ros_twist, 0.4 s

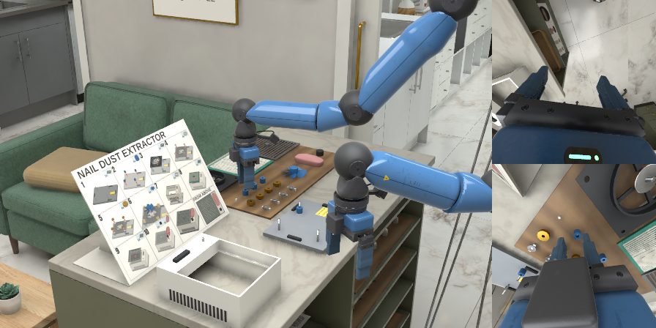R 455 -591 53, 0 0 -100, -6 -100 0, 34. L 532 31 153, 0 0 -100, 0 100 0, 94. Base. Camera 1209 930 864, -41 -82 -40, -89 45 -2

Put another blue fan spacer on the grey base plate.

right_twist: {linear: {x: -0.001, y: -0.014, z: -0.051}, angular: {x: 0.00, y: 0.00, z: 0.00}}
right_gripper: {position: 0.034}
left_twist: {linear: {x: 0.000, y: 0.000, z: 0.000}, angular: {x: 0.00, y: 0.00, z: 0.00}}
left_gripper: {position: 0.094}
cmd_vel: {linear: {x: 0.000, y: 0.000}, angular: {z: 0.000}}
